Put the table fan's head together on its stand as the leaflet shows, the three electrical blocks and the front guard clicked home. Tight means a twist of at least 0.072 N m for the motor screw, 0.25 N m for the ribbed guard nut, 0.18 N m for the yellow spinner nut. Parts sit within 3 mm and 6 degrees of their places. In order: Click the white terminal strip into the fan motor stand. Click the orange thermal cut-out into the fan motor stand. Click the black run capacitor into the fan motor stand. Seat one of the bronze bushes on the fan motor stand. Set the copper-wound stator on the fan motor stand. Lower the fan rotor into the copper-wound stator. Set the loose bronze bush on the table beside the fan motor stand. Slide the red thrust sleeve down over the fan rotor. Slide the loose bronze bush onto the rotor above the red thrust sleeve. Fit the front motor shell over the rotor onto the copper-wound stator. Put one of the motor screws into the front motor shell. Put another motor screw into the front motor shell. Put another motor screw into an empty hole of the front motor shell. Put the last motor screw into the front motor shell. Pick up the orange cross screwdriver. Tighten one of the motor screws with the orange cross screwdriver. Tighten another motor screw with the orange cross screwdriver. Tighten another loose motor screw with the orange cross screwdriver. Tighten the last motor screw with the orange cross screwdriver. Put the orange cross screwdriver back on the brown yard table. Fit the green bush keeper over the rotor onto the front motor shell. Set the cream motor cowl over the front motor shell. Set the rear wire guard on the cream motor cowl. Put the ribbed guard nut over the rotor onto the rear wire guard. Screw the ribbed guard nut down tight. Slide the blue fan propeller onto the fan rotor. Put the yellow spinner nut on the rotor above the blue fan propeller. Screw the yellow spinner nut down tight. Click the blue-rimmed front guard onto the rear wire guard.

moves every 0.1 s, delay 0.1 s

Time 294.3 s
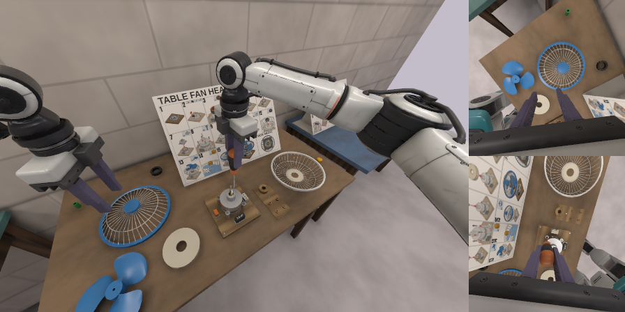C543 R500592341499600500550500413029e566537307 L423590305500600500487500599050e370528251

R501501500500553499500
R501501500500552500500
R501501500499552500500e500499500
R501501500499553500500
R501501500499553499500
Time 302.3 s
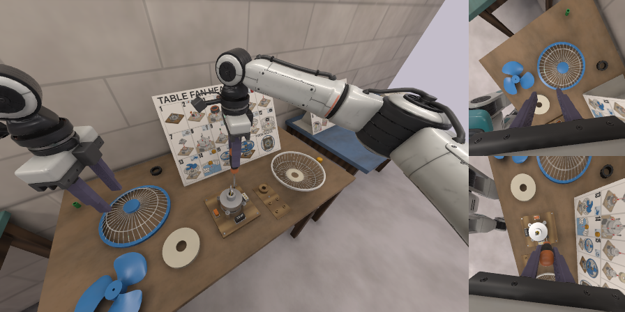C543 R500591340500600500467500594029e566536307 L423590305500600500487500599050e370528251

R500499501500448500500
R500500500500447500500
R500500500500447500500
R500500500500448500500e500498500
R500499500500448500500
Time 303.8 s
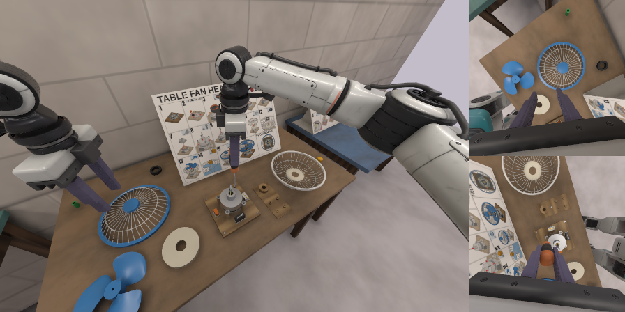C543 R500590341500600500526500403029e566535307 L423589305500600500487500599050e370528251

R500500499500448500500
R500500500500448500500e501499500
R500500500500447500500
R500500500500451500500
R500502500500470500500
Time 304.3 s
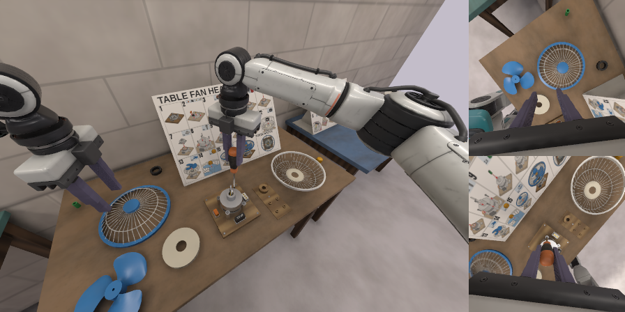C543 R500590340500600500591500459029e566536307 L423590305500600500487500599050e370528251

R500503500500489500500
R500504500
R500503500
hold
hold
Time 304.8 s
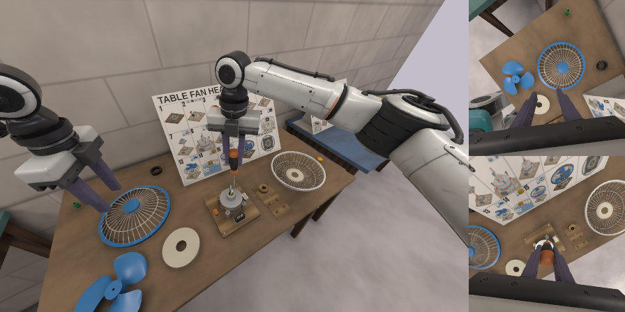C543 R500592340500600500599500486029e566537307 L423590305500600500487500599050e370528251

R501501500500519500500e501498500
R501501500500538500500
R500501500500545500500
R500501500500545499500
R500501501500545499500e500498499
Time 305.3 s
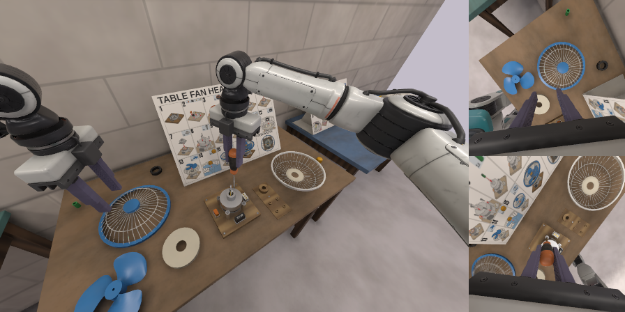C543 R500592340500600500578501437029e566537307 L423590305500600500486500599050e370528251

R501501501500545500500
R501501501500546500500
R501501500500546500500
R501501500500546499500
R501501500499543499500e498498500
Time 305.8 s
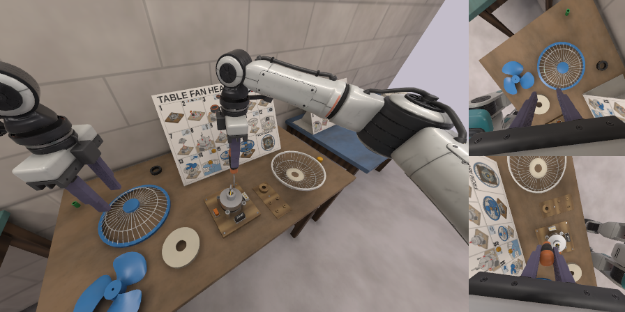C543 R500591340499600500506501400029e566536307 L423589305500600500487500599050e370528251

R501501501499528500500
R501501500500512500500
R501501500500504499500
hold
hold
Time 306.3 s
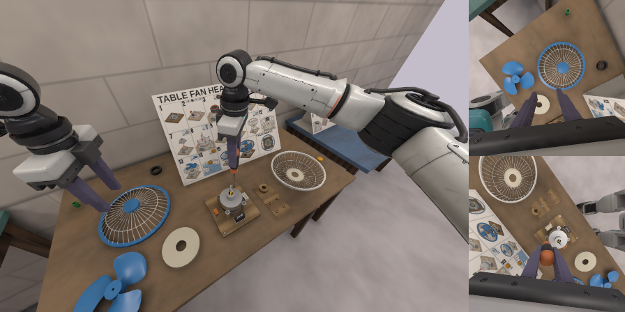C543 R500591341499600500474500403029e566536307 L423589305500600500487500599050e370528251

hold
R501490500
R500479500500499499500
R499472499500486499500
R497475496500470499500
R494488496500463500500
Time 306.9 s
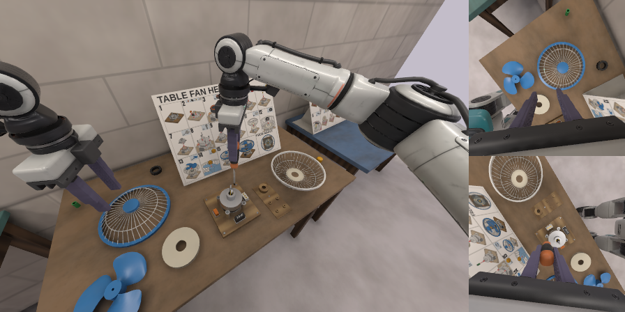C543 R500584340500600500488500401029e565533307 L423589305500600500486500599050e370528251

R492491497500462500500e495492499
R490492495500462500500
R489494492500462500500
R488497492500462501500
R488499493500461501500
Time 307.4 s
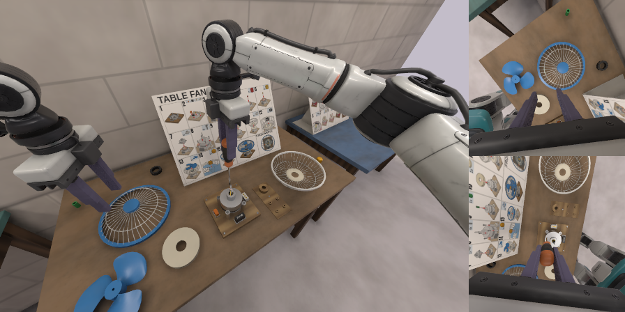C543 R495580337500600500557500418029e561530306 L423589305500600500487500599050e370528251

R488500492500461500500
R488501492500462500500
R488503493500462500500e494499499
R489505493500462500500
R491507494500462500500
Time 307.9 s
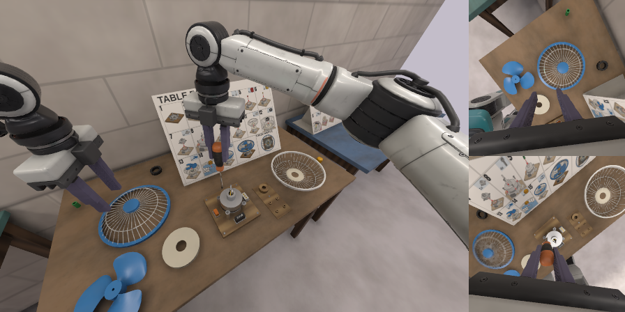C543 R488581333500600500597500476029e557531306 L423589305500600500486500599050e370528251

R492510495500462500500
R494512497500464500500
R497512498500469500500
R499507499500482501500
R500502500500494500500
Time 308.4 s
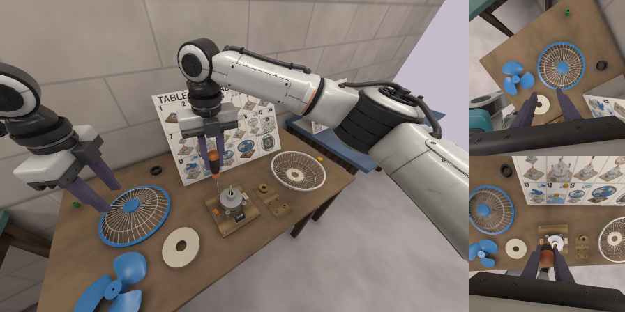C543 R485586331500600500592500540029e555534306 L423589305500600500487500599050e370528251

R500500500500499500500
R500500500
hold
hold
hold
R500504501
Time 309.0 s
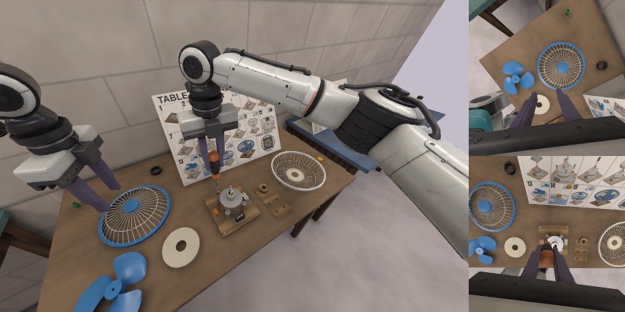C543 R485587331500600500591500541029e555534306 L423589305500600500487500599050e370528251

R500508501
R500508501
R500507500
R500506500e502499500
R500504500
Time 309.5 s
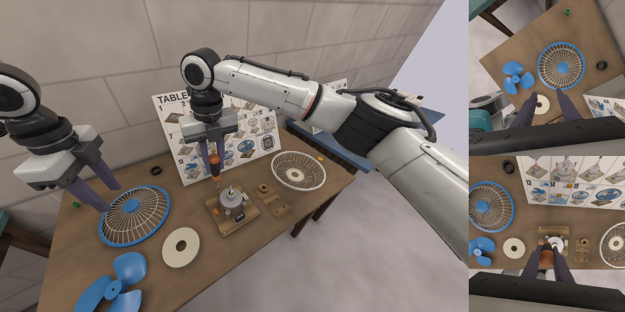C543 R485590331500600500591500541029e555536306 L423589305500600500486500599050e370528251

R500502500
hold
hold
R500501500500522500500
R500501500500544500500
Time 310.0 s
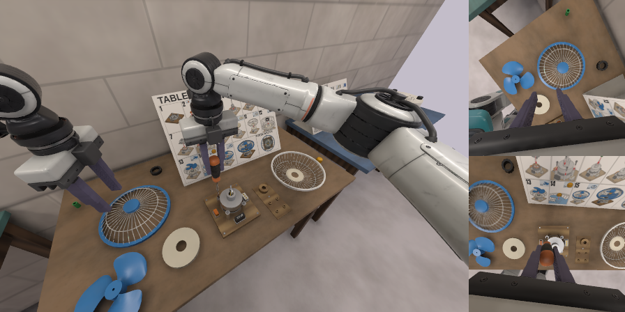C543 R485591331500600500596500529029e555536306 L423590305500600500487500599050e370528251

R500501500500552500500
R499501500500553500500
R499501501500553500500e498500500
R500501501500553500500
R500501501500553500500e500500500
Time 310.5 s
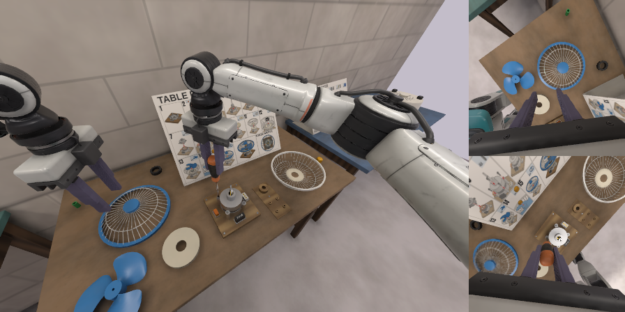C543 R485591332500600500582500443029e555536307 L423589305500600500486500599050e370528251

R500501500500553500500
R500501500500553500500
R500501500500553500500e501499500
R500501500500553500500
R500501500500553500500
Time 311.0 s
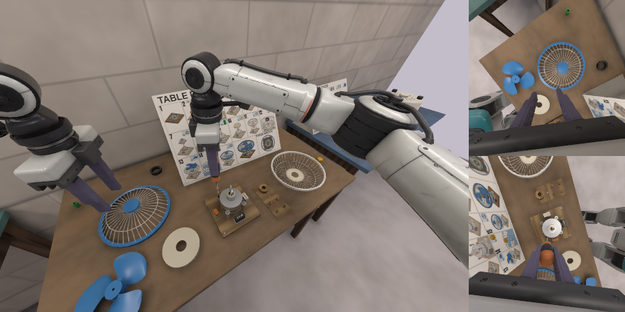C543 R485591332500600500487500401029e555537307 L423590305500600500487500599050e370528251

R501501500500552500500
R501501500500552500500e502498500
R501501501500553500500
R500501500500553500500
R500501500500553500500
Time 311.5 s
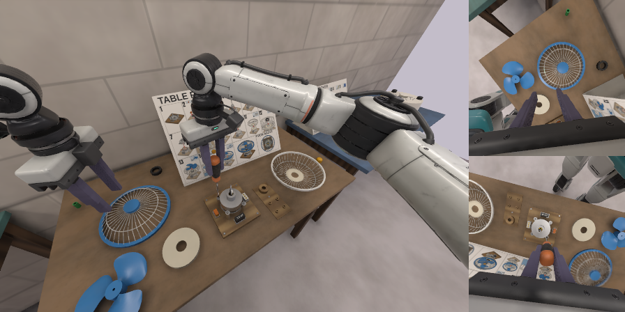C543 R485591332500600500415500448029e555537307 L423590305500600500487500599050e370528251

R500501500500553500500
R500501500500553500500e499501500
R500501500500553500500
R500501500500553500500
R500501500500553500500e500500500
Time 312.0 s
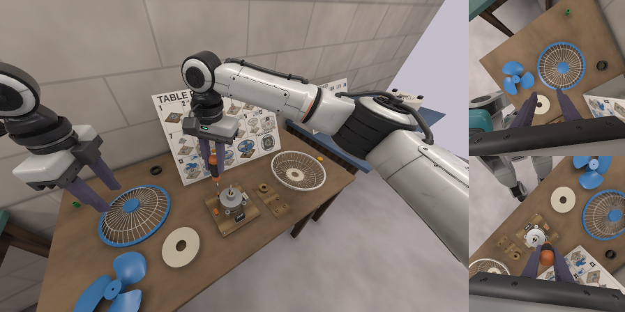C543 R485591332500600500410500543029e555537307 L423589305500600500486500599050e370528251

R500501500500553500500
R500501500500553500500
R500501500500553500500e500499500
R500501500500549500500
R500498500500530500500
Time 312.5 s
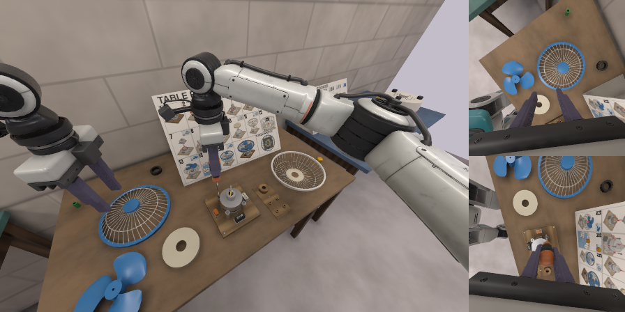C543 R485591331500600500487500599029e555538307 L423590305500600500487500599050e370528251

R500495500500507500500
R500495500500480500500
R500497500500458500500
R500499500500449500500
R500500500500448500500
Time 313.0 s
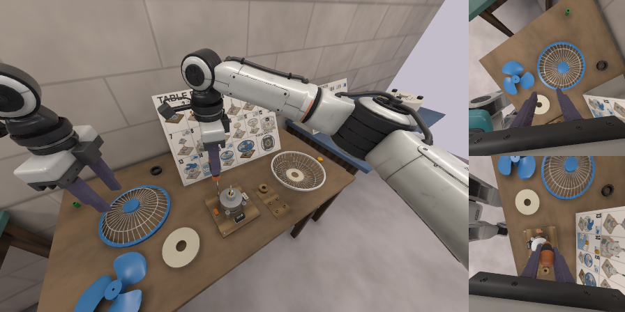C543 R485590331500600500463500593029e555537306 L423590305500600500487500599050e370528251

R500500500500448500500e500497500
R500500500500448500500
R500500501500448500500
R500500501500447500500
R500499500500447500500e500496500
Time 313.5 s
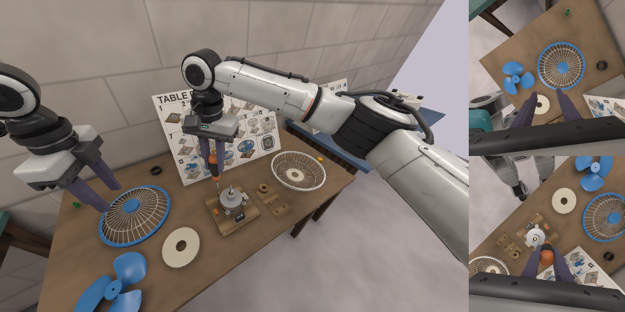C543 R485590332500600500402500521029e555537306 L423589305500600500486500599050e370528251

R500499500500447500500
R500499500500448500500
R499501500500448500500
R499500500501447500500
R500500500501447500500
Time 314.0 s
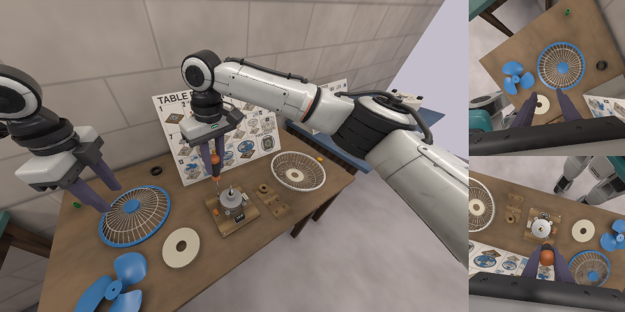C543 R485590332500600500429500430029e555537306 L423590305500600500487500599050e370528251

R500499500500448500500e500495500
R500500500500448500500
R500499500500448500500
R500500499500447500500
R499500500500447500500
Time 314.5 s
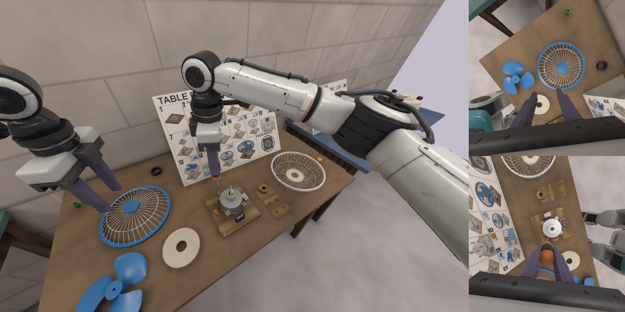C543 R485590332500600500519500402029e555537306 L423590305500600500486500599050e370528251

R500500500500448500500
R500499500500448500500e500496500
R500500500500447500500
R500500500500447500500
R500501499500451500500
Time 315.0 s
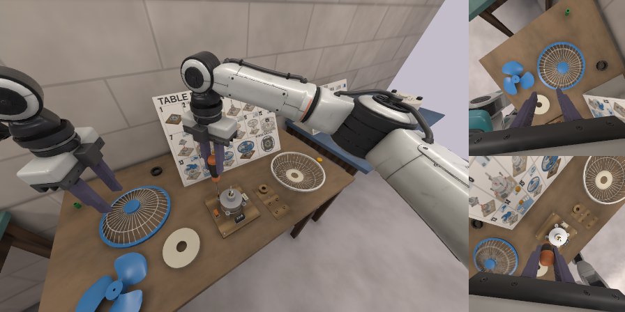C543 R485591332500600500596500472029e554537306 L423591305500600500487500599050e370528251

R500501500500470500500
R500502500500489500500
R500503500
R500504500
hold
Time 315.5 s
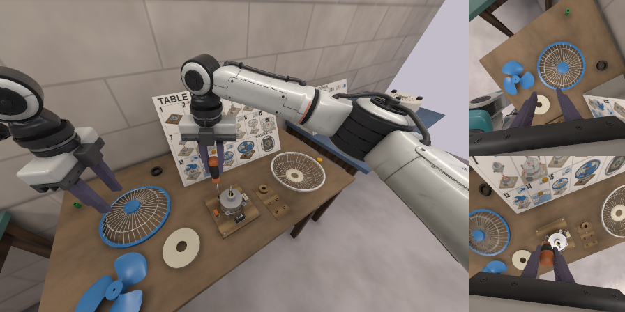C543 R485592331500600500600500499029e554538306 L423591305500600500487500599050e370528251

hold
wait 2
R500501500500522500500
R500501500500544500500
R500501500500552500500
R500501500500553500500e500501500
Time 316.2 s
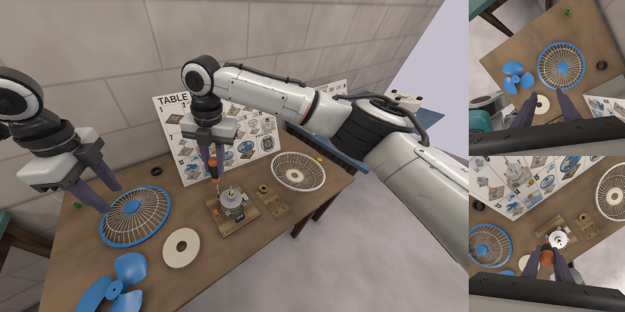C543 R485592332500600500591500459029e554539307 L423591305500600500486500599050e370528251

R500501500500553500500
R500501500500553500500
R500501501500553500500
R500501501500553500500e500501501
R500501500500553500500
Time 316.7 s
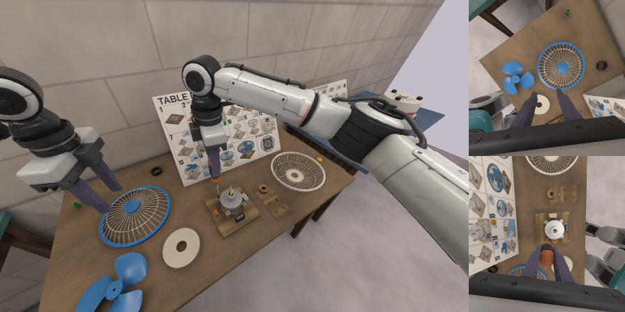C543 R485592332500600500515500401029e554540307 L423591305500600500486500599050e370528251

R500501500500553500500
R500501500500552500500e501501500
R500501500500552500500
R501501500500553500500
R501501500500553500500
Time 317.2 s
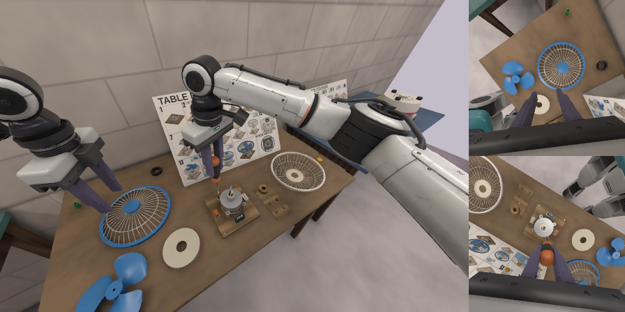C543 R485592332500600500425500433029e554540307 L423591305500600500487500599050e370528251

R501501500500553500500e501501500
R500501500500553500500
R500501500500552500500
R500501500500552500500
R500501500500553500500e500500500
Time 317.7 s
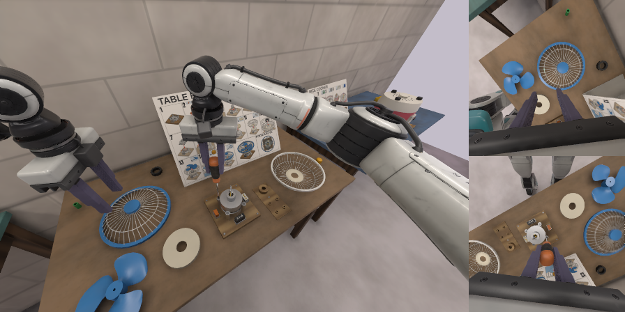C543 R485592332500600500403500526029e554542306 L423591305500600500487500599050e370528251

R500501500500553500500e503491501
R500501500500553500500
R500501500500552500500e501498500
R500501500500552500500
R500501500500549500500
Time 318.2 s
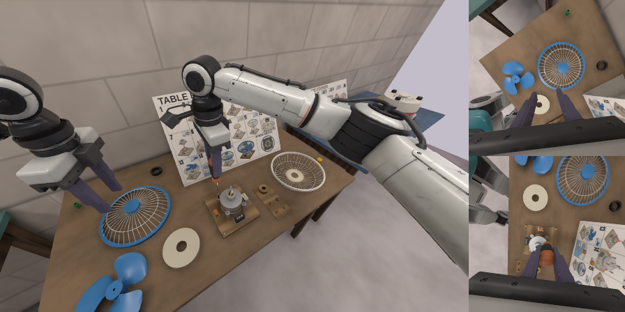C543 R485592331500600500459500591029e555540307 L423590305500600500486500599050e370528251

R500498500500531500500
R500495500500508500500
R500495500500480500500e501495501
R500498500500458500500e500495500
R500499501500449500500
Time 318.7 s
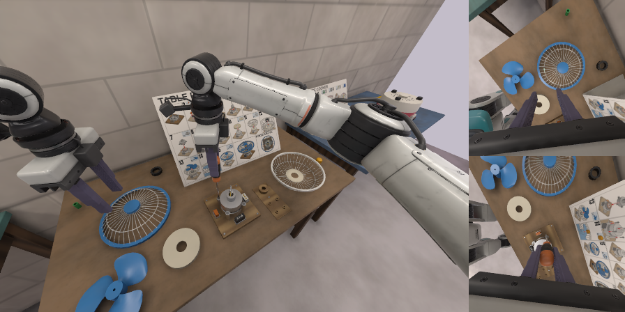C543 R485591331500600500492500600029e554540306 L423591305500600500487500599050e370528251

R500499501500448500500
R500499500500448500500
R500500500500447500500e501496500 Le500501500
R500500500500447500500
R500499501500448500500
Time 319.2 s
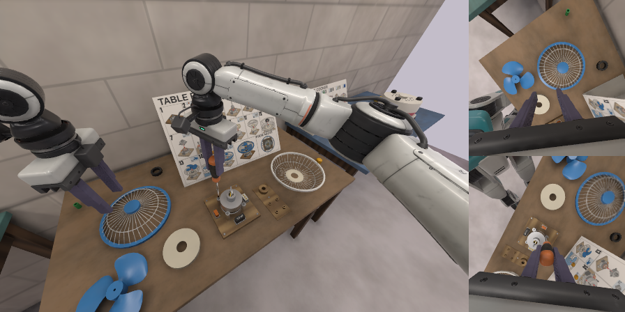C543 R485591332500600500409500540029e555538307 L423591305500600500487500599050e370528251

R500500500500448500500
R500500500500447500500
R500500500500447500500
R499500500500448499500e500495499
R499500499500448499500
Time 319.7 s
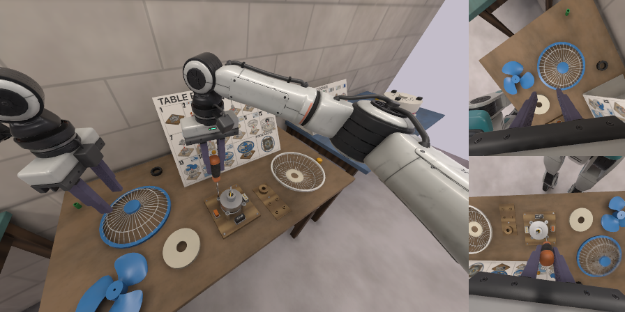C543 R485591332500600500411499454029e555539306 L423591305500600500486500599050e370528251

R499499500500447500500
R500499500500447501500
R500500500500448500500
R500500500500448500500
R499500500500447500500e502497499
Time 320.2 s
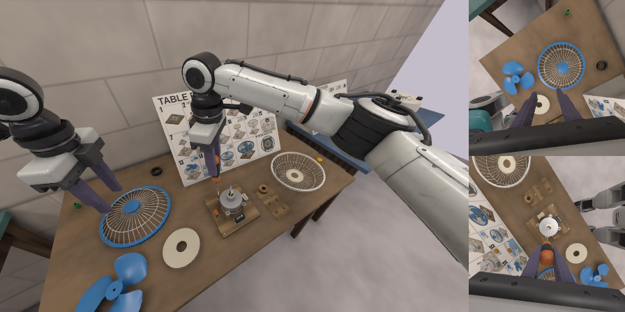C543 R485591332500600500489500401029e554538306 L423591305500600500486500599050e370528251

R500500500501447500500
R500499500500448500500
R500499500500448500500
R500500499500447500500e502498500
R501500499500447500500
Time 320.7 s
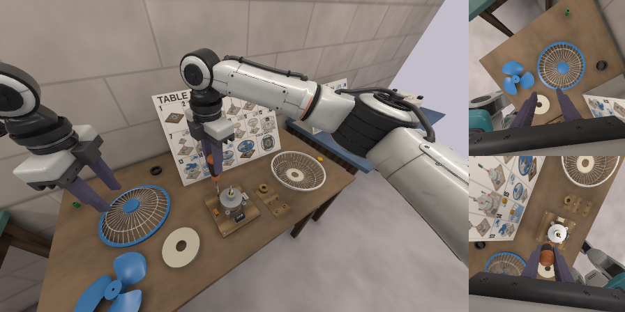C543 R485590332500600500577500436029e554536306 L423589305500600500487500599050e370528251

R501501500500451500500
R500502500500470500500
R499502500500489500500
R500503500
R500504500
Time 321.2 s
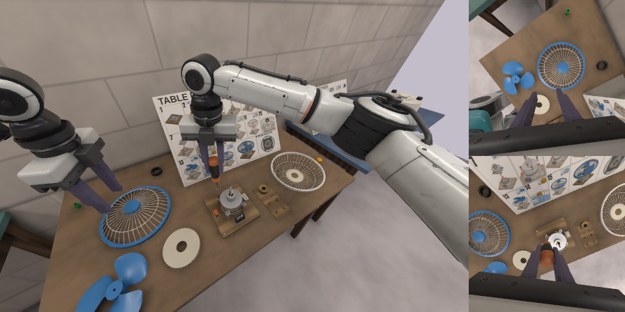C543 R485592331500600500600500498029e555538306 L423591305500600500487500599050e370528251

hold
hold
R500501500500522500500
R500501500500544500500e500500500
R500501500500552500500
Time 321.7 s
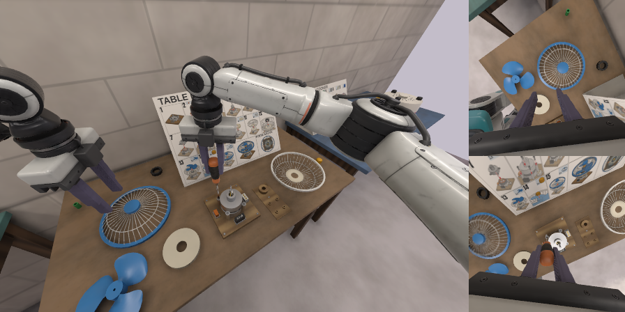C543 R485592331500600500599500486029e555538307 L423591305500600500486500599050e370528251

R500501501500553500500
R500501501500553500500e500500500
R500501501500552500500
R500501500500552500500
R500501500500553500500e500499500
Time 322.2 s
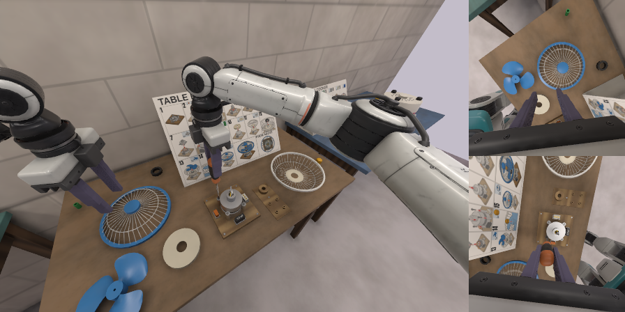C543 R485593332500600500534500406029e554539307 L423591305500600500487500599050e370528251

R500501500500553500500
R500501500500552500500
R501501500500552500500
R501501500500553500500
R500501500500553500500
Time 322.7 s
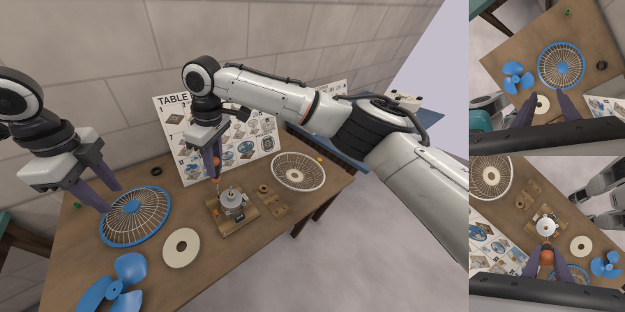C543 R485592332500600500448500415029e555539307 L423591305500600500486500599050e370528251

R500501500500552500500e500498499
R500501500500552500500
R501501500500553500500
R500501500500553500500
R500501500500552500500
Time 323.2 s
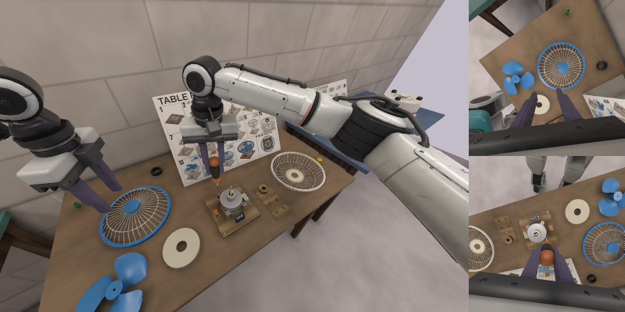C543 R485592332500600500400500497029e555539307 L423591305500600500487500599050e370528251

R500501500500552500500e500501500
R500501500500553500500
R500501500500553500500
R500501500500552500500
R500501500500552500500e501500500
